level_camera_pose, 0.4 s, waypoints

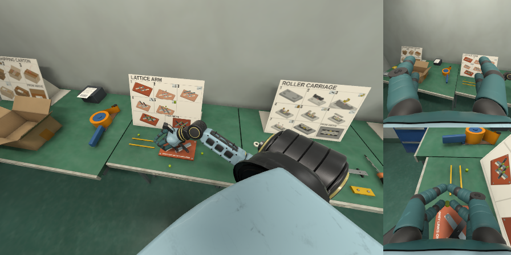R -160 533 340, -83 55 9, 11 0 99, 0, tips 19 -7 130, 19 7 130, -19 12 131, -19 -12 132. L -495 88 -54, -9 7 99, 100 1 9, 112, tips 19 66 131, 19 -66 131, -19 -66 131, -19 66 131. Base. Head -38 51. Camera 628, 0 78 63, 100 0 0
R460633335417555509511500599000t500500500i500500500m500500500r500500500 L376522236491507599600501509112t500500500i500500500m500500500r500500500 B500500500 E500500

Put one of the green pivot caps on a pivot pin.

R473638340417555513516500599000t500502499i500497499m500494498r500506498
